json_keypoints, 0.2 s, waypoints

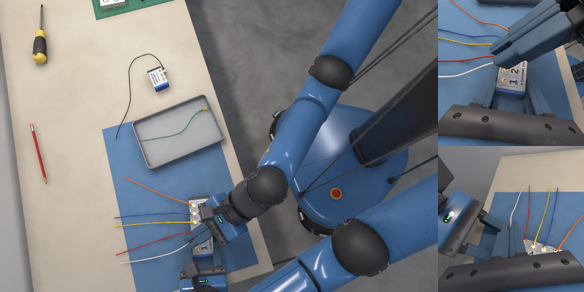R 643 183 72, 76 21 -61, 26 -97 0, 5. L 632 211 20, -13 -69 -71, -98 19 0, 50. Camera 588 222 840, -8 -29 -96, -96 29 -1
{"right": {"points": [551.2, 157.6, 145.2, 639.4, 194.5, 71.7, 645.9, 170.5, 71.6]}, "left": {"points": [647.8, 293.8, 105.5, 597.5, 217.7, 20.0, 666.1, 204.5, 19.9]}}

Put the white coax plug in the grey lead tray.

{"right": {"points": [549.5, 151.3, 184.4, 638.8, 186.4, 111.7, 643.5, 167.0, 110.8]}, "left": {"points": [647.5, 294.4, 104.5, 590.2, 218.9, 19.5, 673.6, 203.4, 19.4]}}
